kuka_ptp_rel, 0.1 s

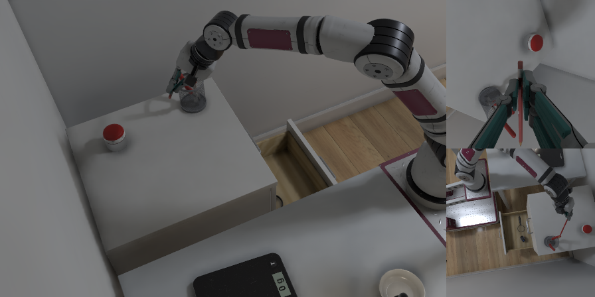R joints 11 31 -38 78 26 42 74, 923 -418 974, 44 -39 -81, 66 -47 58, 6. Torso joints 196. Camera 1142 553 1902, -20 -60 -77, -91 40 -7

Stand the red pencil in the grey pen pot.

PTP_REL {A1 0.68, A2 -0.65, A3 0.37, A4 1.17, A5 1.80, A6 -1.78, A7 0.83}
GRIP(0.1)
